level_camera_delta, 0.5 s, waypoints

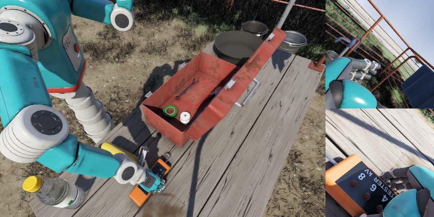R -53 564 143, 1 93 37, 80 22 -56, 45, tips 11 3 82, 14 58 83, 3 58 82, -8 57 80, -18 56 72. L 15 49 639, 82 -17 -54, -56 -7 -83, 63, tips 10 8 81, 14 -69 82, 3 -70 83, -8 -70 80, -19 -69 68. Camera 585, -4 80 60, 100 5 0

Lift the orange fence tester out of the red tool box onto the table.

R501500499500500500485t500532493i500484499m499494500r500496499l499500500 L501500499
